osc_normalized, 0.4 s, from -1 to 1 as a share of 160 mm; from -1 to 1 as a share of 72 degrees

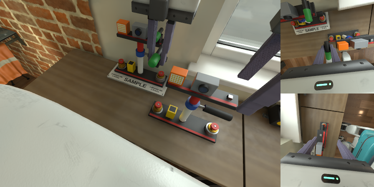R 387 -87 299, 0 1 -100, -100 -4 0, 90. L 423 131 275, 0 0 -100, 5 -100 0, 25. Base. Head 28 54. Camera 135 34 514, 52 28 -81, 47 -88 0

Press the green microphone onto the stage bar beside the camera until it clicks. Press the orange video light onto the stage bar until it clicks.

[-0.162, -0.650, -0.027, 0.000, 0.000, 0.000, -0.41, 0.013, -0.655, 0.219, 0.000, 0.000, 0.000, 0.98, 0.000, 0.000, 0.000, 0.000, 0.000]
